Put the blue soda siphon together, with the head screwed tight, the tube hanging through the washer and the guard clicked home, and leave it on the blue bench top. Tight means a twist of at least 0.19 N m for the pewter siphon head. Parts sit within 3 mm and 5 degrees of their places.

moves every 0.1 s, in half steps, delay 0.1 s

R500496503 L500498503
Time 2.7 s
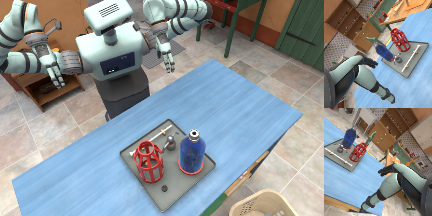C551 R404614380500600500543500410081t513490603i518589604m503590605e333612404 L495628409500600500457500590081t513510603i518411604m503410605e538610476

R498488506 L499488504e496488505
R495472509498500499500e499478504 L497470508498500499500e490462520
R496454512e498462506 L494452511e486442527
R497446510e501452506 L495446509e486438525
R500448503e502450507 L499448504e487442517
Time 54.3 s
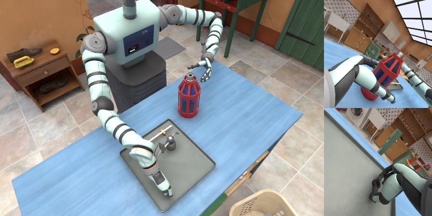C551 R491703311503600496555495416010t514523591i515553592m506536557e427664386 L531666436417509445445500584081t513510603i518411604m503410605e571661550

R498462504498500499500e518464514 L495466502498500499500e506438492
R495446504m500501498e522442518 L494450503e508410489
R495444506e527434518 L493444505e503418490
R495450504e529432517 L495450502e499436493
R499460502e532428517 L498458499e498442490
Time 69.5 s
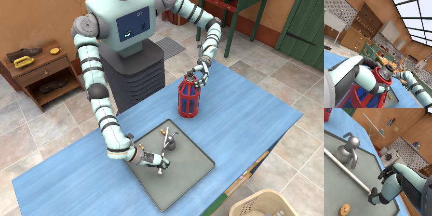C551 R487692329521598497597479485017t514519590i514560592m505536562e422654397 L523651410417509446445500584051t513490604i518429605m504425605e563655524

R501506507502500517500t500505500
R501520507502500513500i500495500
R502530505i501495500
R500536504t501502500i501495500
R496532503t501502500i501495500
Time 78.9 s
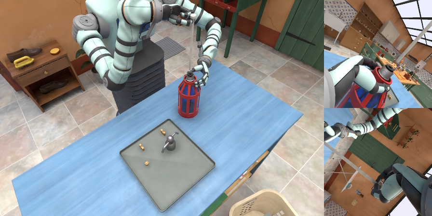C551 R522584408590523463538500593000t515530590i516545592m506538553e445637399 L523651410417509446445500584050t513490604i518429605m504425605e563654524

hold
hold
R497498501
hold
Lt504458485
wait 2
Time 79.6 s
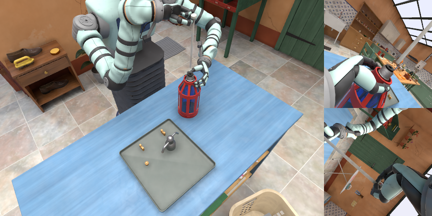C551 R522585408590523464537500593000t515530590i516545592m506538553e445637399 L523651410417509446445500584050t513490604i518429605m504425605e563654524

hold
hold
R497498501
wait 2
R501500503495500502500
R502504505490500502500
R503506508487500502500
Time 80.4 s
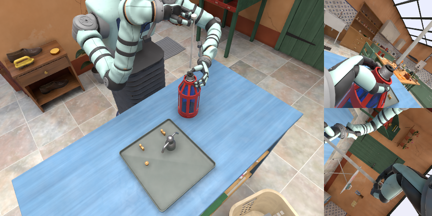C551 R523585408590523463537503593000t515530590i516545592m506538553e445637399 L523651410417509446445500584050t513490604i518429605m504425605e563654524

R503506508487500502500
R503508506492500503500
R502510505494500503500
hold
R496500503
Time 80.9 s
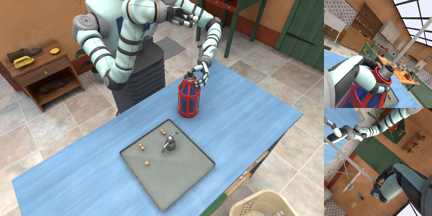C551 R524588409590522461537512592000t515530590i516545592m506538553e445637399 L523651410417509446445500584050t513490604i518429605m504425605e563654524

hold
hold
hold
R496500503
R498502504
R498504504
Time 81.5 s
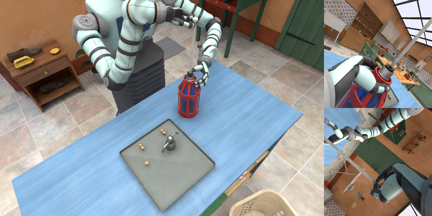C551 R524589410590522461537512592000t515530590i516545592m506538553e445638399 L523651410417509446445500584050t513490604i518429605m504425605e563654524

R496504503
R497504501
R497504501
hold
hold
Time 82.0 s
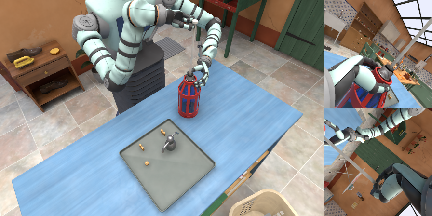C551 R524591410590522461537512592000t515530590i516545592m506538553e444639399 L523651410417509446445500584050t513490604i518429605m504425605e563654524

hold
R495512497502500496500
R494528495505500496500
R496544495504500497500e493552519
R496560498e491562527
R497572501e484568530
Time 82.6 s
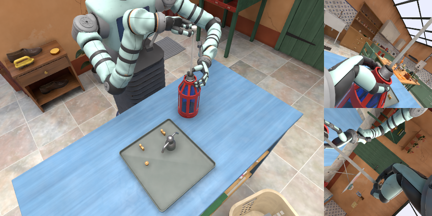C551 R523599409590521462537509592000t515530590i516545592m506538553e442650403 L523651410417509446445500584050t513490604i518429605m504425605e563655524

R497580501e478572534
R497584501e475570539
R497584501t501509496i502491494e471564539
R497584501e456552524
R496580503e457546523
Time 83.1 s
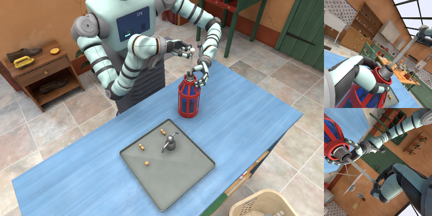C551 R523623409590520462537509592000t515530590i516545592m506538553e433668412 L523651410417509446445500584050t513490604i518429605m504425605e563655524

R497564501
R499548502
R499538502
R497528501
R497512501
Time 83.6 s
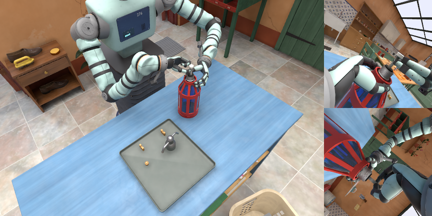C551 R523638409590520461537509592000t515530590i516545592m506538553e427676418 L523651410417509446445500584050t513490604i518429605m504425605e563655524

hold
hold
Ri502493495
Rt501506500i500496501m500499503
Rt500495509i498512511m499499520
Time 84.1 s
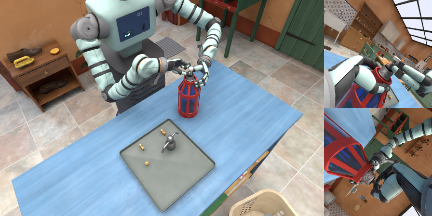C551 R523640409590521462537509592000t515531590i518545592m506538553e427676418 L523651410417509446445500584050t513490604i518429605m504425605e563655524

Rt498475515i500531514m498518545
R499498502t497462511i499537509m498540547
Rt499469504i503531500m499548530
Rt499480498
Rm500517501
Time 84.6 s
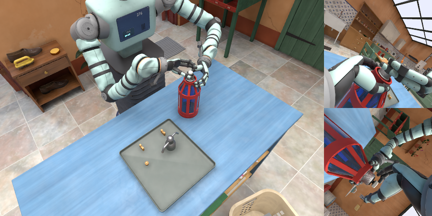C551 R523640409590521462537509592071t513496605i517585605m503575605e427676418 L523651410417509446445500584050t513490604i518429605m504425605e563655524

Rm500510500
Ri500501500m500507500
hold
hold
hold
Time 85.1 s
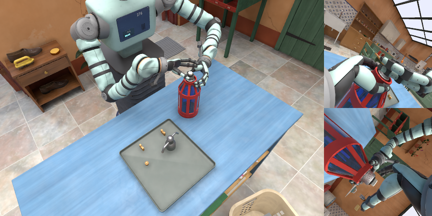C551 R523640409590521462537509592081t513490603i518590604m503589605e427676418 L523651410417509446445500584050t513490604i518429605m504425605e563655524

R496468498503502499500t500502501i500498501m500498500
R496442495504504500500t500507501i500492501m500492500e520472474
R489452486512512502500t500511501i500489501m500488500
R484472474521522504500t500511501i500489500m500488500
R481484467525526504500t500509500m500489500
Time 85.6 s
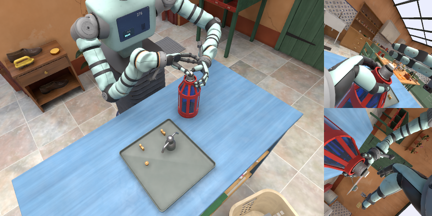C551 R522631406587525457544503590070t513497604i518579607m504580605e430672414 L523651410417509446445500584050t513490604i518429605m504425605e563655524

R481490467525526504500t500506499i500499499m500495500
R483492468525526504500t500504498i500496500m500496500
R483492468525526504500t500498500i500495500m500497500e504498500
R481492467525526504500t500504501i500491500m500496500e507496499
R483492468524526506500t500502500i500499500m500499500e507492495
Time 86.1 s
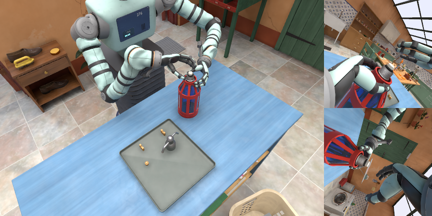C551 R517630396573541445565485575054t513505605i518571605m504571605e430671413 L523651410417509446445500584050t513490604i518429605m504425605e563655524

R484492467524526506500t500509499i500498500m500499499
R482492466525528504500t500497499i500503500m500502500
R482492466525528504500t500498500
R481492467524526506500t500497500
R483498468524526506500
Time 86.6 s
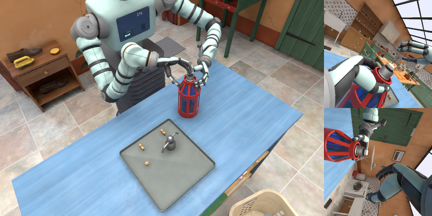C551 R512629386555559441582473550052t513507605i518571605m504572605e431667410 L523651410417509446445500584050t513490604i518429605m504425605e563655524

R483502468525526504500
R484510469525526504500e509496500
R486516470524526506500e509500505
R485524472524526506500e506502505
R485530472525528504500
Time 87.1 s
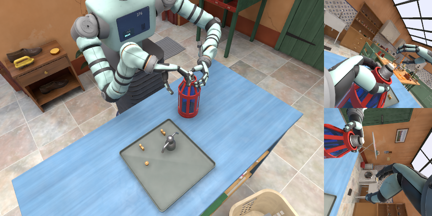C551 R507633377537575445593469521052t513507605i518571605m504572605e433666409 L523651410417509446445500584050t513490604i518429605m504425605e563655524

R486538475525526504500
R488542476524526506500
R488542476524526506500
R488542476525526504500
R487542473524526506500
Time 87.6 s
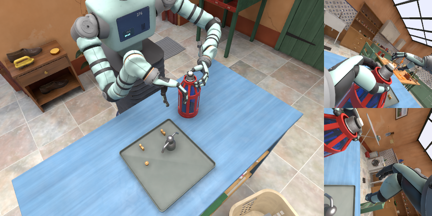C551 R504645369521588458595472489052t513507605i518571605m504572605e433668412 L523651410417509446445500584050t513490604i518429605m504425605e563655524

R487542473524526506500
R488542476525526504500e492498494
R486542475524526506500e486496488
R486544475524526506500
R488546476525526504500
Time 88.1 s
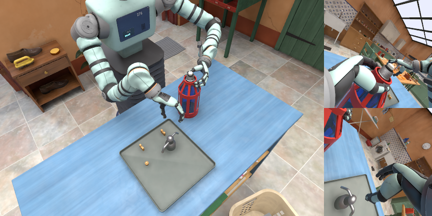C551 R500659362507597478590484460052t513507605i518571605m504572605e431668411 L523651410417509445445500584050t513490604i518429605m504425605e563655524

R490554479523526503500
R492560485522526505500
R495556493521522504500
R498548499514516503500
R497526501506508501500
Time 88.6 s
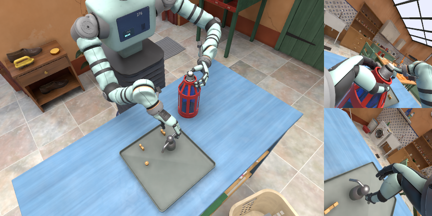C551 R498673358501600497580497440052t513507605i518571605m504572605e432669413 L523651410417509446445500584050t513490604i518429605m504425605e563655524

R499504502
R499496502500500500500
hold
hold
hold
R498512499t500503500i500497500m500497500
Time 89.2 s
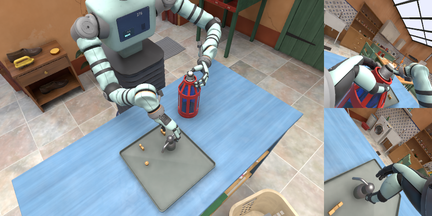C551 R498677358500600500578500437052t513507605i518571605m504572605e432670413 L523651410417509446445500584050t513490604i518429605m504425605e563655524

R498528499t500505500i500495500m500495500
R497532501t500505500i500495500m500495500
R499532502t500505500i500495500m500495500
R499530502t500504500i500495500m500495500
R499526502500502500500t500504500i500495500m500495500
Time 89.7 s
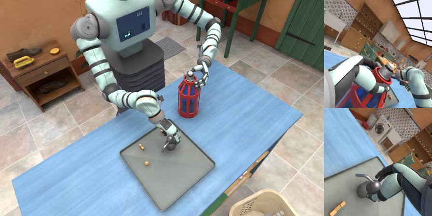C551 R499686358500600500578500437039t513513605i518564605m504565605e429673415 L523651410417509446445500584050t513490604i518429605m504425605e563655524

R499514502t500504500i500495500m500495500
Rt500504500i500495500m500495500
Rt500504500i500495500m500495500
Rt500504500i500495500m500495500
Rt500505500i500495500m500495500
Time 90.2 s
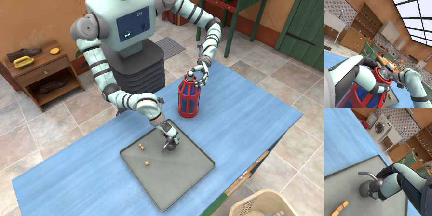C551 R499688358500600500577500436026t513519605i517557605m504558606e429673416 L523651410417509446445500584050t513490604i518429605m504425605e563655524

Rt499505500i500494500m500500499
Rt500504499i500497499m500498499
Rt501512497i500493497m500495498
Rt501516495i500490496m500494498
Rt501515496
R497494501500498500500t501515496m500494499
R497476501500488500500m500494498
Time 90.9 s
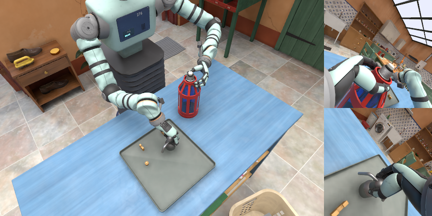C551 R499688358500600500577500436021t513522604i518554605m503556605e429673416 L523651410417509446445500584050t513490604i518429605m504425605e563655524

R499456502498478499500
R499440502498470499500
R497430501500466500500t501517495i499489497m501493498
R499426502502464501500t501519494i499488497
R500428504502464501500t502521493i499487496m500492497
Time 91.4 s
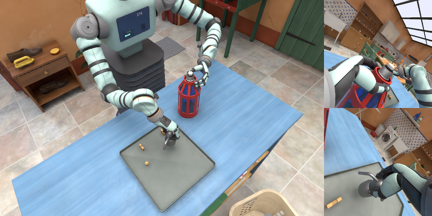C551 R498675358500600500591500458021t513521604i518554605m504556605e431666409 L523651410417509446445500584050t513490604i518429605m504425605e563655524

R503432511500464500500
R506436519501464498500
R509438525501464498500
R513440532500462500500
R515444537500462500500
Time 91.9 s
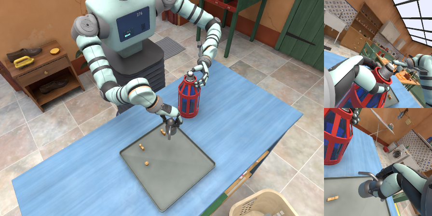C551 R501658363501600500600499492020t513522604i518554605m503556605e435656402 L523651410417509446445500584050t513490604i518429605m504425605e563655524

R516444542500464500500
R516444542502464501500e527460491
R516446542502464501500
R516446542500464500500
R515444540500464500500
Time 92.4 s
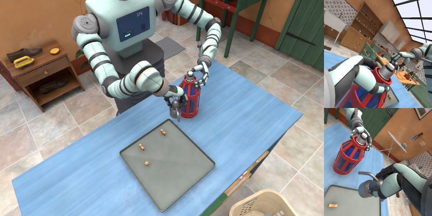C551 R505644374500600500596500527020t513522604i518554605m503556605e441645399 L523651410417509446445500584050t513490604i518429605m504425605e563655524

R517444541502464501500e509442482
R516446542502462501500e506438480
R515446541501462498500e509438487
R516446542501464498500e518442496
R517452545500464500500e521442499
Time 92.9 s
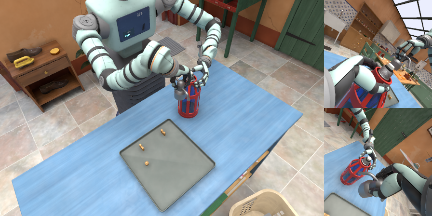C551 R510630385500600500581500559020t513522604i518554605m503556605e443629396 L523651410417509446445500584050t513490604i518429605m504425605e563655524

R518462548500464500500e522450505
R521474551501464498500
R522486557500464500500
R525496560500464500500e529476517
R525500560501466498500i498486495m501491497
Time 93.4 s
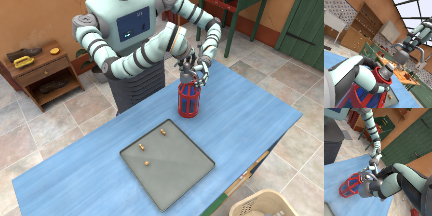C551 R516623399500600500555500583020t513522604i518554605m503556605e450619399 L523651410417509446445500584050t513490604i518429605m504425605e563655524

R519500550500472500500
R514500539500478500500
R507498522501488498500
hold
hold
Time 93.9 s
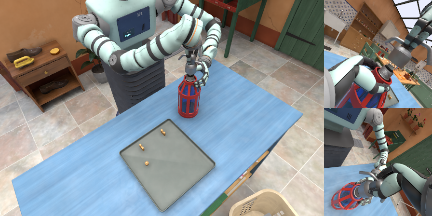C551 R521624409500600500537500593020t514522604i517554605m503555605e455618402 L523651410417509446445500584050t513490604i518429605m504425605e563655524

hold
Rt500521493m501492497
hold
hold
R495512502499500497500
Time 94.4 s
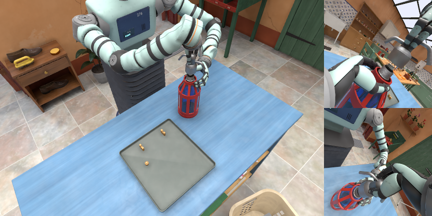C551 R521624409501600500537500593020t513522604i517554605m504555605e455618402 L523651410417509446445500584050t513490604i518429605m504425605e563655524

R495526502498500495500
R495528502
R495522502
R496518503
R499512502
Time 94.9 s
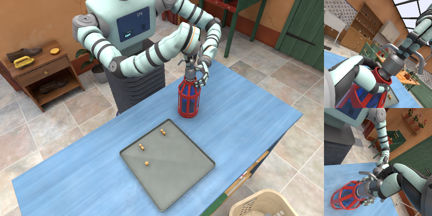C551 R520631409503600500537499593020t513522604i517554605m504555605e453625402 L523651410417509446445500584050t513490604i518429605m504425605e563655524

R497504501
R497500501
hold
hold
R499500502500542500500
R499500502500586500500
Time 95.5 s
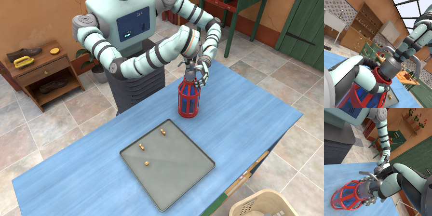C551 R521632409503600499542499591021t513522604i517554605m504555605e452628401 L523651410417509446445500584050t513490604i518429605m504425605e563655524

R499500502500598500500
R502500501500600500500e467536490
R502500501499600497500
R500498500499594497500e479506489
R498498499501558498500
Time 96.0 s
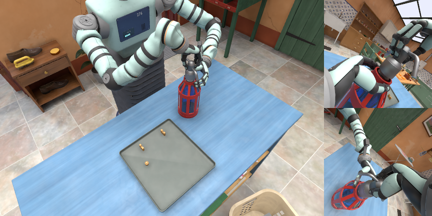C551 R521633410501600497596500529021t512522604i517554605m504556605e444635397 L523651410417509446445500584050t513490604i518429605m504425605e563655524

R498498499501520498500
R498498499500504500500
hold
R497500501t501516496i500490497m500494498
Rt500506499i500497499m500498499
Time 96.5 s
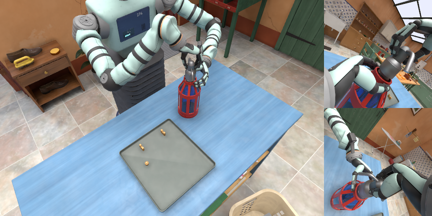C551 R521633410501600497600499504022t512521604i517554605m504556605e443635396 L523651410417509446445500584050t513490604i518429605m504425605e563655524

R496498498t500499500i500501500m500501500
R496496500t500499500i500501500m500501500
R497496501t500498500i500501500m500502500
R497496501t500498500i499502500m500502500
R497494501t500495500i499506500m500505500
Rt500490500i500513500m500510500
R497492505501500498500t500486500i501517500m500514500
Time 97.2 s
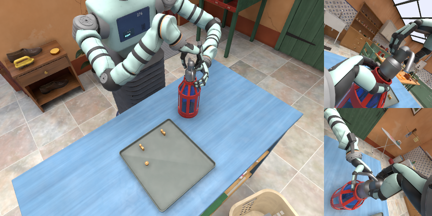C551 R521632409501600497600499504035t512515605i516562606m503563606e443634396 L523651410417509446445500584050t513490604i518429605m504425605e563655524

R500476522504500493500t501484500i501517500m500516500
R506462541506500488500t501483500i501517500m500517500
R525468551504500484500t501484498i500513499m500517499
R546482551502500483500i500509498e541514530
R562490532500500482500
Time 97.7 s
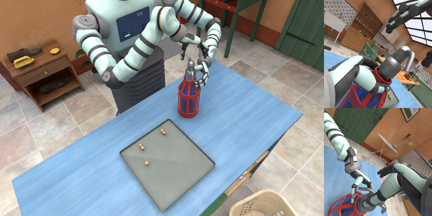C551 R527626420512599500599488504081t513492604i517586605m503588605e448634400 L523651410417509446445500584050t513490604i518429605m504425605e563655524

R570492509500500482500m500502500
R567502480499502488500
R559514456500506496500
R535520437499508497500
R507520427499508497500
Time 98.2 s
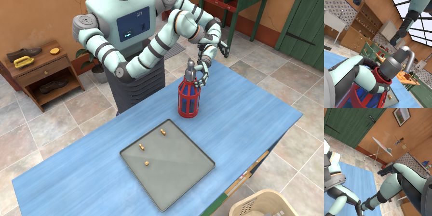C551 R545628413520598500598480500081t513490603i517585605m503590605e456634406 L523651410417509446445500584050t513490604i518429605m504425605e563655524

R475516431499508497500
R455512443498508499500
R446504461498508499500e464524483
R444500478500508500500
R445498498500508500500
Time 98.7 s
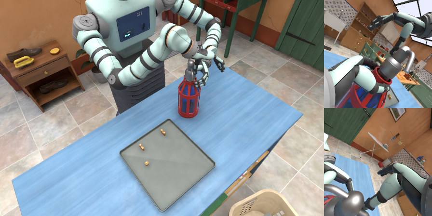C551 R536631400521598498598479494081t514491603i517585605m503590605e448639402 L523651410417509446445500584050t513490604i518429605m504425605e563655524

R445498514500508500500t499498500
R455498531502506501500
R468498544501506503500t500497499
R488498550499508502500
R506498553500508500500
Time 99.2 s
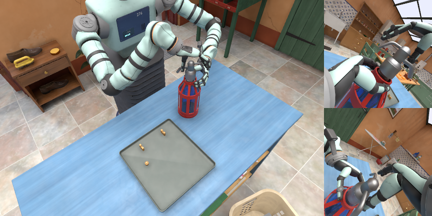C551 R525632407521598496597479486081t511490603i517585605m503590605e440643398 L523651410417509446445500584050t513490604i518429605m504425605e563655524

R523496546502506501500t502498499
R536496535502506501500
R547498518500506500500t503500500
R552498500500508500500t503501500e542492524
R547496479500508500500t503503501 Lt505459486m498517497
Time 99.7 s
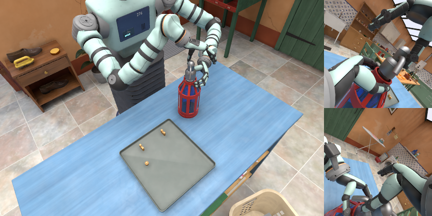C551 R535632414520598496596480479081t513487602i517586605m503590605e450640403 L523651410417509446445500584050t513490604i518429605m504425605e563655524

R539498464498508499500
R522498453499508497500t500505501
R506498445499508497500t499505501
R486498445498508499500t498505501
R467496451498506499500t497504501
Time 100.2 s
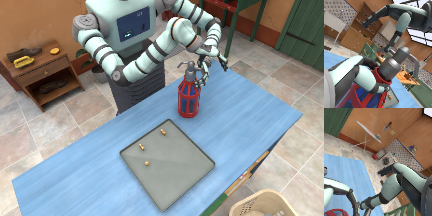C551 R540632401519598494594480472081t516491603i517586605m503590605e451637403 L523651410417509446445500584051t513490604i518429605m503425605e563655524

R453496464499506497500t500503500
R445498480500508500500t497501500
R444498500500508500500t500499499
R448498518500506500500t496498499
R457498534500506500500t502498499
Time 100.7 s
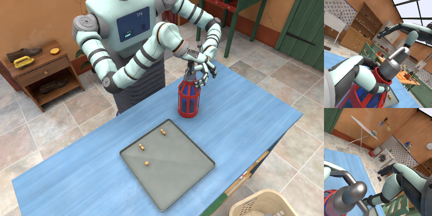C551 R527632398520598492591478466080t515496603i517586605m503590605e441641398 L523651410417509446445500584051t513490604i518429605m503425605e563655524

R472496546501506503500
R491498552501508503500t502497499e513500509
R509498552500508500500t500498500e527498517
R528496546500506500500t499498500e535492518
R542496533502506501500t503499500
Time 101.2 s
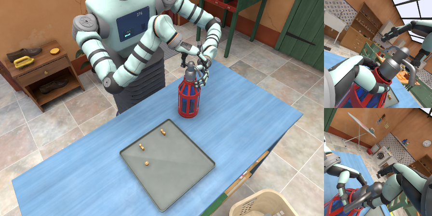C551 R527632410519598491589479460081t513493603i517587605m503590605e445641400 L523651410417509446445500584051t513490604i518429605m503425605e563655524

R549498514502508501500t504500500
R549498496500508500500t503501500
R543496477498506499500
R534496461498508499500t498502500
R517498450499508497500t502502501
